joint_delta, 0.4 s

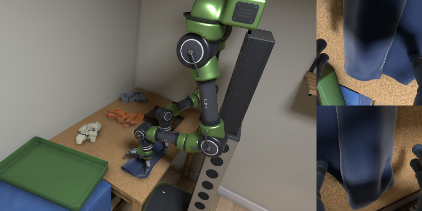R joints -58 -16 98 16 -88 64, 241 -2 44, 38 -5 -92, 91 -13 38, 126, tips 0 -73 145, 12 70 147, -12 70 147. L joints -8 -29 106 0 -94 0, 276 193 45, 38 -5 -92, -91 13 -39, 124, tips 0 71 146, 12 -69 147, -12 -70 146. Torso joints 797. Base. Camera -36 956 939, 25 -81 -52, -92 -37 13

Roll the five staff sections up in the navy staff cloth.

R520488548508456491501t500493496i500500500m500499500 L489507535501444511502t500505497i500500500m500500500 B500500500
